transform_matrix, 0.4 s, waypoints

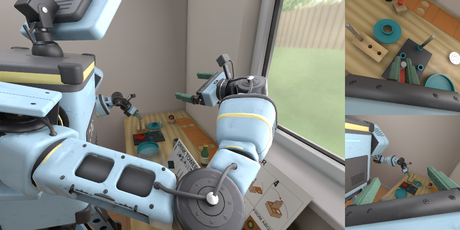R 415 -45 496, -44 89 -7, 81 43 40, 110. L 290 529 152, 60 23 -77, 37 -93 1, 12. Base. Camera 192 -586 641, 26 88 -40, 96 -29 -1
right matrix: -0.393 0.806 -0.443 0.415 -0.121 0.432 0.894 -0.045 0.912 0.404 -0.072 0.496; gripper: 0.110
left matrix: 0.710 0.369 0.600 0.290 0.289 -0.929 0.230 0.529 0.643 0.010 -0.766 0.152; gripper: 0.012
base: 0.000 0.000 0.000

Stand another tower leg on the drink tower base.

right matrix: -0.393 0.806 -0.442 0.415 -0.121 0.432 0.894 -0.045 0.912 0.404 -0.072 0.496
left matrix: 0.720 0.344 0.603 0.288 0.270 -0.939 0.213 0.519 0.640 0.009 -0.769 0.151; gripper: 0.000
